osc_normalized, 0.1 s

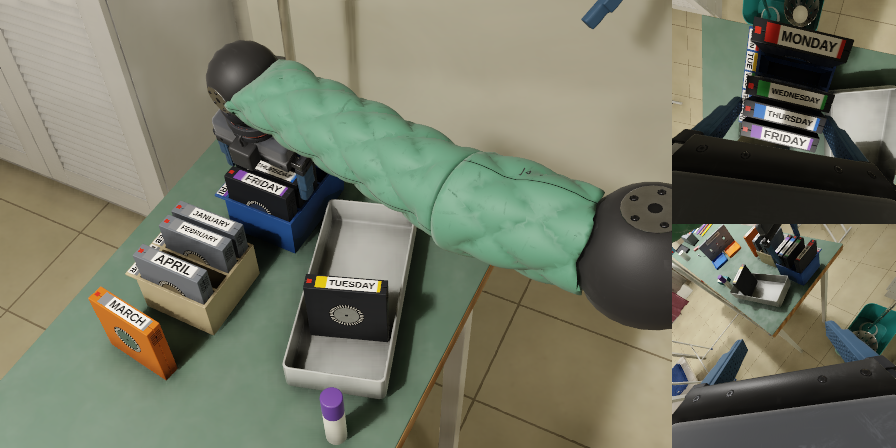R 807 -100 271, 41 64 -65, 75 -65 -16, 110. L 1106 207 104, 11 -20 -97, -99 2 -11, 110. Camera 605 829 887, 36 -56 -75, -88 -47 -7

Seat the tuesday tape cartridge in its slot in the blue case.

[0.000, 0.000, 0.000, 0.000, 0.000, 0.000, -1.00, -0.004, 0.007, 0.026, 0.000, 0.000, 0.000, -1.00]
